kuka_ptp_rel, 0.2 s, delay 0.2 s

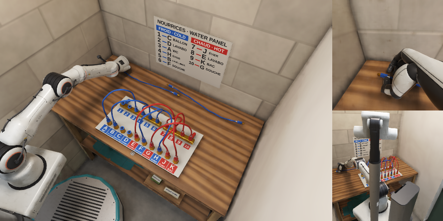R joints 11 73 52 -93 -17 136, 972 -56 13, 35 48 -81, 88 -46 11, 10, tips 24 45 155, 25 89 157, 9 62 105, -14 58 94, -31 55 85. Torso joints 587. Base. Camera -137 -713 1124, 58 14 -80, 24 -97 0

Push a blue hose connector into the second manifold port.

PTP_REL {A1 -0.06, A2 0.20, A3 -0.27, A4 -0.28, A5 0.05, A6 0.30}
GRIP(9.7)
